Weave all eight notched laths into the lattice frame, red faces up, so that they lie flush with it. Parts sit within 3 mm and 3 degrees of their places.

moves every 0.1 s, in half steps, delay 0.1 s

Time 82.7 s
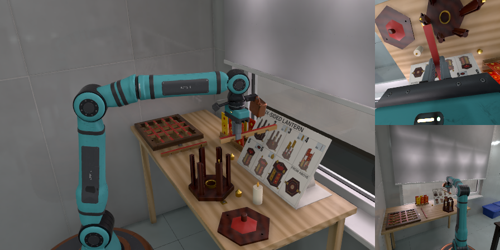C523 R539647547499600499459501591013

R418528614
R417528616
R418530614
R418532614
R418532614
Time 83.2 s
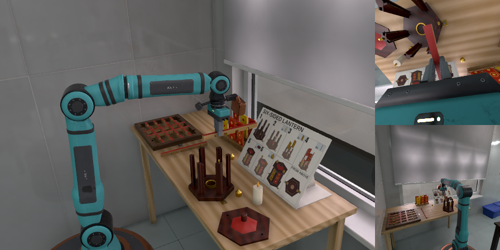C523 R522654570499600499459500591013

R418532614501500503500
R418534614
R418536614
R418534614
R419534612
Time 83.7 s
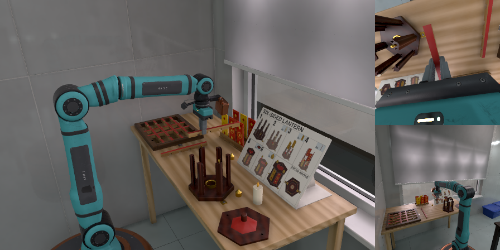C523 R506662594497600498459500591013

R421536613
R421538613
R420536615
R419536612
R419536612
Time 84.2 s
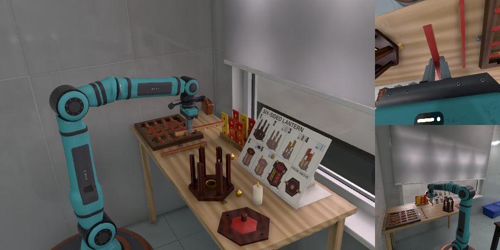C523 R488670619498600498459500591013

R421538613
R421538613501500503500
R421536613
R421536613
R421536613
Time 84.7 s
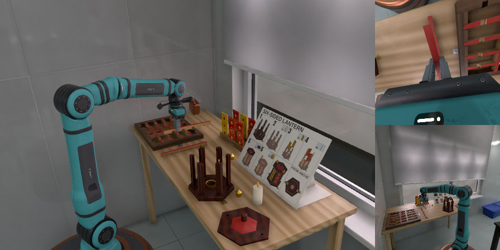C523 R473677640497600498458500591013

R421538613
R422542612
R425548607
R434556593
R447562576
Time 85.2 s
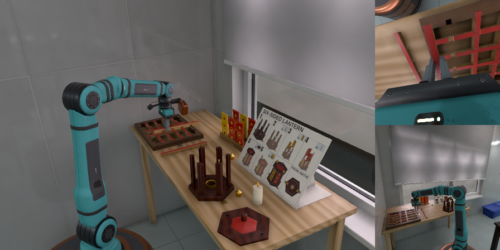C523 R456688665497600498458500591013

R467558548
R484548525
R495528508
hold
R501502498500500500500
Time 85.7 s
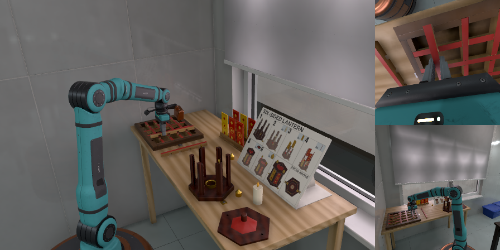C523 R452697671496600499459500591013

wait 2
R499496497
hold
R500496496
R500496496
hold
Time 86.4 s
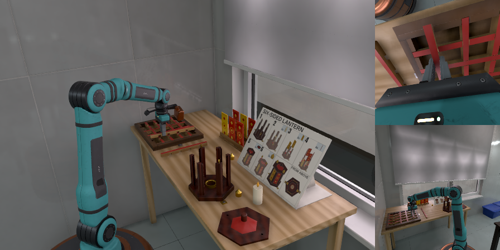C523 R452697671496600498459500591013

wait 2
R502504497
R504512498
R506518499
R504520500501500498500
R503520499502500497500
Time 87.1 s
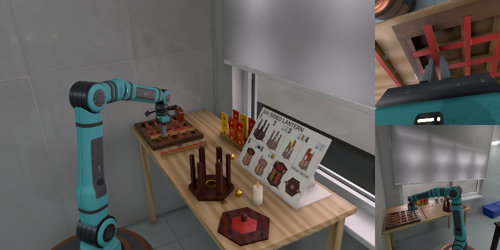C523 R452699671496600498459500591013

R501520498503500495500
R499520497
R499518497502500497500
R499516497
R499514497
